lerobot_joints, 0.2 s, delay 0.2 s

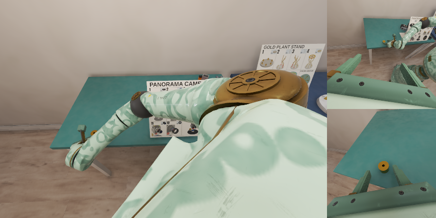R joints 62 8 -102 71 41 -99 -36, 559 -95 53, 70 -36 -61, -45 -89 1, 62. L joints 69 67 -41 92 -92 99 -79, 490 311 424, 23 -72 -65, -96 -29 -2, 110. Torso joints 401. Base. Head -54 50. Camera 90 -62 633, 37 -52 -77, -81 -58 0
{"right_j1.pos": 62.1, "right_j2.pos": 8.0, "right_j3.pos": -101.7, "right_j4.pos": 70.9, "right_j5.pos": 41.4, "right_j6.pos": -99.2, "right_j7.pos": -35.7, "right_grip.pos": 57, "left_j1.pos": 68.8, "left_j2.pos": 66.6, "left_j3.pos": -40.9, "left_j4.pos": 92.3, "left_j5.pos": -92.3, "left_j6.pos": 99.0, "left_j7.pos": -78.9, "left_grip.pos": 100, "t1.pos": 401.1, "forward.pos": 0.0, "left.pos": 0.0, "turn_left.pos": 0.0, "pan.pos": -54.3, "tilt.pos": 50.5}

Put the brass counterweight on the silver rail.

{"right_j1.pos": 62.2, "right_j2.pos": 8.2, "right_j3.pos": -102.3, "right_j4.pos": 69.3, "right_j5.pos": 40.6, "right_j6.pos": -96.7, "right_j7.pos": -36.5, "right_grip.pos": 57, "left_j1.pos": 68.8, "left_j2.pos": 66.6, "left_j3.pos": -40.9, "left_j4.pos": 92.3, "left_j5.pos": -92.3, "left_j6.pos": 99.0, "left_j7.pos": -78.9, "left_grip.pos": 100, "t1.pos": 401.1, "forward.pos": 0.0, "left.pos": 0.1, "turn_left.pos": 0.0, "pan.pos": -54.3, "tilt.pos": 50.5}
